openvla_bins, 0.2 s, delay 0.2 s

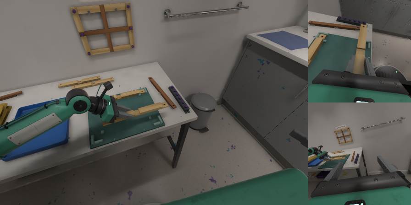R 426 65 388, -49 -56 66, 87 -33 37, 110. L -112 47 616, 70 25 66, 36 68 -64, 29. Base. Camera 571, 0 -69 -72

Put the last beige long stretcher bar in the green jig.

128 128 128 128 128 128 255 119 143 131 128 128 128 0 128 128 128
